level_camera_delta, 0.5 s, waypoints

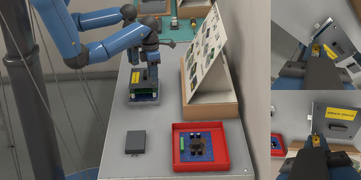R -4 857 1638, 0 100 0, -23 0 97, 27. L -84 855 1794, 0 100 0, 50 0 -86, 27. Base. Camera 987, -4 49 87, 100 9 0

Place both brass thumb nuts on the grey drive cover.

R501500499500500500473 L499501498499498500473 B500500500
